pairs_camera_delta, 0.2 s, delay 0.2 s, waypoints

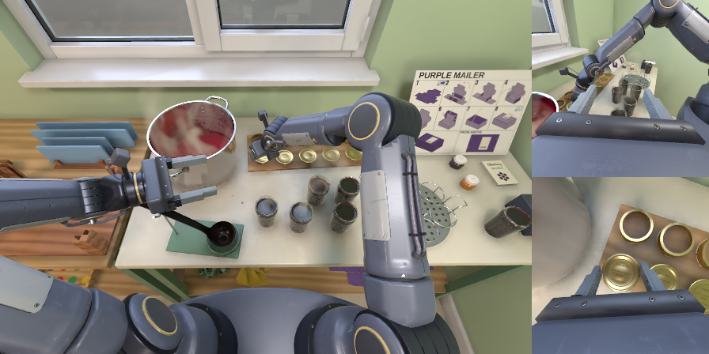R -13 -84 909, -23 16 96, 88 -39 28, 66. L -130 -5 556, 92 -21 33, 36 76 -54, 81. Base. Head 0 54. Camera 755, 0 -58 -82

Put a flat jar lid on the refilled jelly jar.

R: position x=+40 y=+36 z=-87 rotation rx=-0.1 ry=-18.2 rz=-25.1 grip=-3 | L: position x=+0 y=+0 z=+0 rotation rx=+0.1 ry=-0.1 rz=+0.3 | base forward=+0 left=+1 turn_left=+0.0 | head pan=+0.1 tilt=-0.1
